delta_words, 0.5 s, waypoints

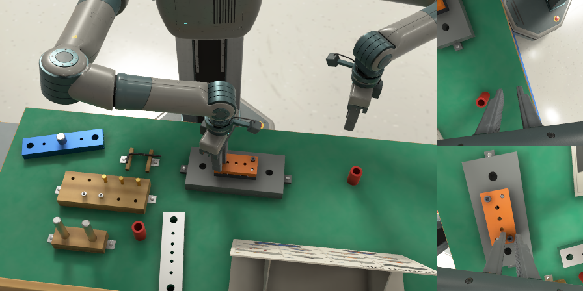R 2 1186 747, 0 100 0, -42 0 -91, 18. L 346 1129 841, 0 100 0, 28 0 96, 28. Base. Camera 2117, 0 83 56, 100 0 0

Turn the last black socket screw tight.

R right 0 ccw 72 L right 0 tipaway 0 B500500500
